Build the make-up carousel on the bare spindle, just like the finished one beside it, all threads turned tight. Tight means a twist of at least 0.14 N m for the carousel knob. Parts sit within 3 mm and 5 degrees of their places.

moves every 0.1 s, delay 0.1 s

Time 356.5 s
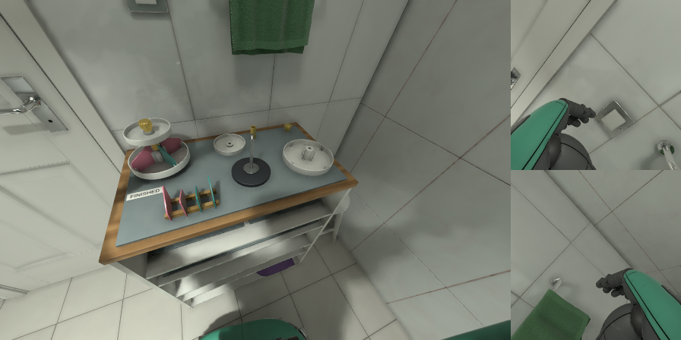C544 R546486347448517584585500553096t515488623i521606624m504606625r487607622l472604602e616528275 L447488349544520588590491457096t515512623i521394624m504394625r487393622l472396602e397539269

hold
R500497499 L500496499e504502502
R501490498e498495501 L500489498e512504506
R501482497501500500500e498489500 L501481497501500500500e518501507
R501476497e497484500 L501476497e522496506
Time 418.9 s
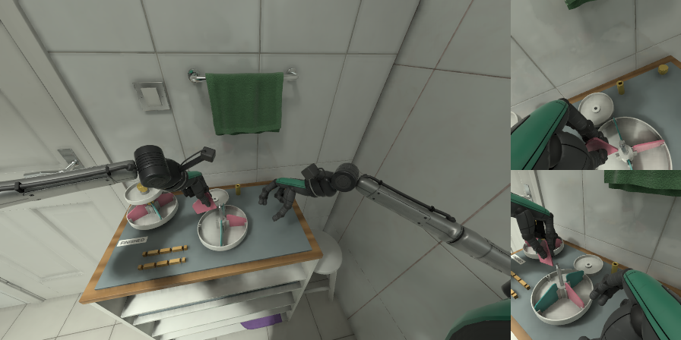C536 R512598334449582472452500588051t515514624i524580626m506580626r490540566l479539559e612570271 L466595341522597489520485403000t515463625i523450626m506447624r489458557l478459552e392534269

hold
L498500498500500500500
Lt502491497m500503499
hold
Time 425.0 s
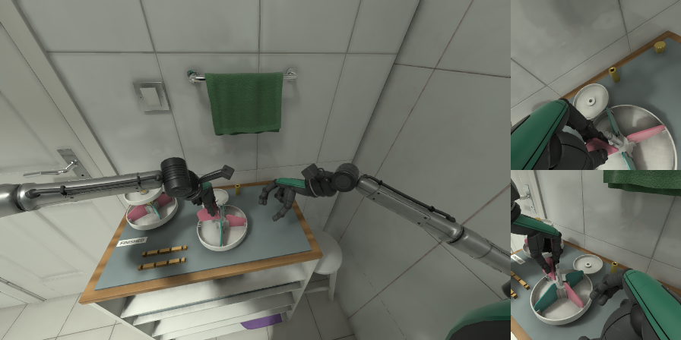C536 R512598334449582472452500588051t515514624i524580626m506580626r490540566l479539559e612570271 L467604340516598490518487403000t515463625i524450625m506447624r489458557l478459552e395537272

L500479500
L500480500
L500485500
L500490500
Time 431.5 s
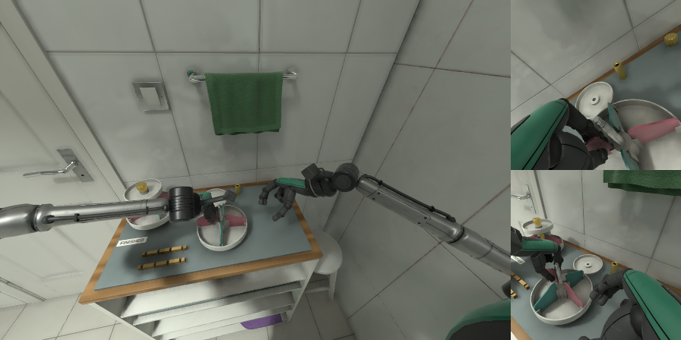C536 R512598334449582472452500588051t515514624i524580626m506580626r490540566l479539559e612570271 L465617341510599504521501402000t515463625i524450626m506447624r489458557l478459552e395543272

Lm499504498
hold
hold
hold
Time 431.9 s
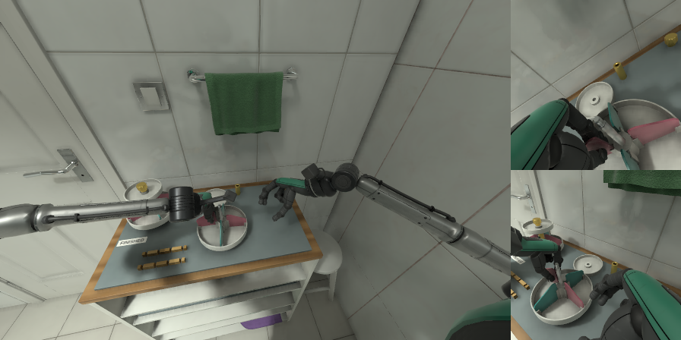C536 R512598334449582472452500588051t515514624i524580626m506580626r490540566l479539559e612570271 L465617341510599504521502402000t515462624i523449626m505447624r489458557l478459552e395543272

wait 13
L500502500
L500504500500500501500
L500505500
L501506500500500501500
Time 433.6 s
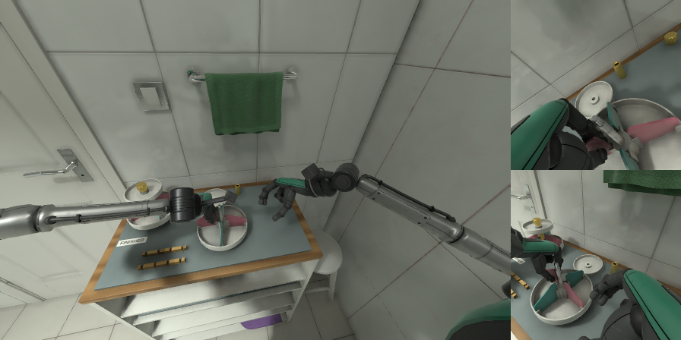C536 R512598334449582472452500588051t515514624i524580626m506580626r490540566l479539559e612570271 L465618341509600504521502402000t515463624i523449626m505447624r489458557l478459552e396543273

L501507499i500498501
L501508499500500501500t501492498
L502507500499500503500
L502505500499500504500i500498500
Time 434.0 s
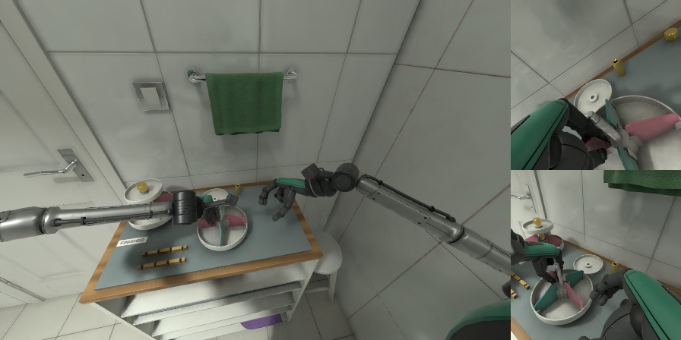C536 R512598334449582472452500588051t515514624i524580626m506580626r490540566l479539559e612570271 L465620341507600503521502402001t515462625i524446627m505447624r489458557l478459552e397544274

L502503500500500504500
L501503500500500504500i500498500
hold
Li500498500
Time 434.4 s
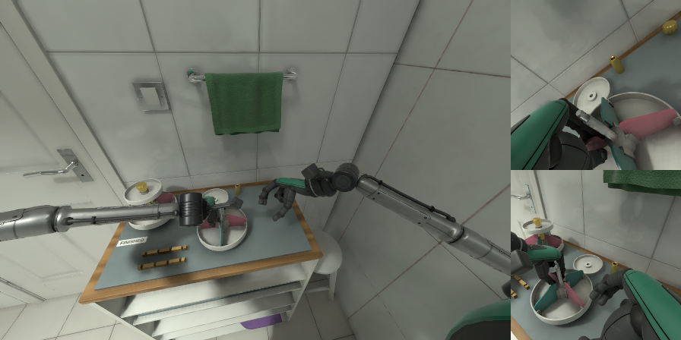C536 R512598334449582472452500588051t515514624i524580626m506580626r490540566l479539559e612570271 L465621341502600503520502402001t515462625i524444627m505447624r489458557l478459552e399545275

hold
hold
L500500500500498500500i500498500
L500500499500496500500
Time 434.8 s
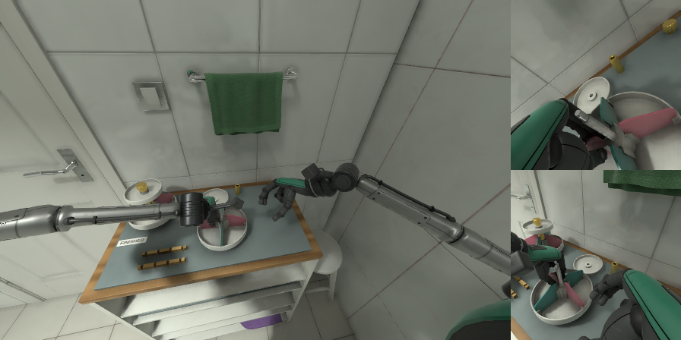C536 R512598334449582472452500588051t515514624i524580626m506580626r490540566l479539559e612570271 L465621341502600503521502402002t515462625i524442627m505447624r489458557l478459552e399545276

L500500499500495500500
L500500499500496500500
hold
L500500500500499500500
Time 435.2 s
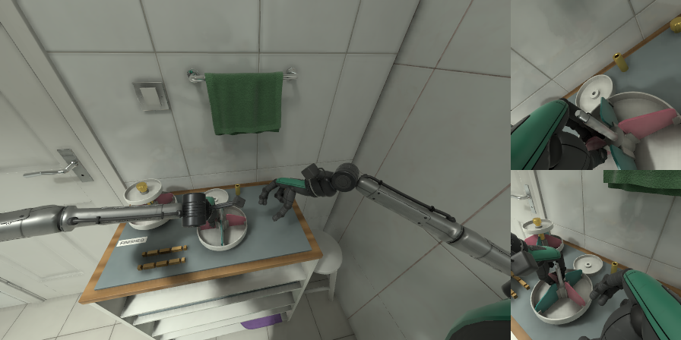C536 R512598334449582472452500588051t515514624i524580626m506580626r490540566l479539559e612570271 L465621341501600503526502404003t515462625i524441627m505447624r489458557l478459552e400545276

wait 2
Lt500496499i500499500m500502499
Lt500499500i500501500m500501500
Lt500501500i500499500m500499500
Lt500502500i500498500m500498500
Lt500502500i500497500m500497500
Lt500503500i500496500m500497500
Lt500508499i500493499m500491500r500501502l500501502
